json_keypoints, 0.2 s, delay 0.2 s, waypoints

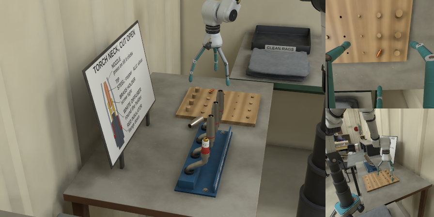R 244 -550 91, 0 0 -100, 48 -88 0, 171, tips 0 -91 200, 80 46 200, -80 46 200. Base. Camera 831 1052 869, -20 -86 -48, -97 24 -2
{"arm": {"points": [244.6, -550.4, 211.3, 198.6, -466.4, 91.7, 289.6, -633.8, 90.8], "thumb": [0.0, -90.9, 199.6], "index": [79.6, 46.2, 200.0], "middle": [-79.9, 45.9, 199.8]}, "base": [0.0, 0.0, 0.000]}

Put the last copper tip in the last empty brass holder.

{"arm": {"points": [243.7, -549.9, 211.3, 207.4, -482.5, 91.1, 280.8, -617.7, 91.6], "thumb": [0.0, -70.2, 199.6], "index": [63.3, 36.8, 200.0], "middle": [-62.4, 36.8, 199.8]}, "base": [0.1, 0.1, 0.000]}
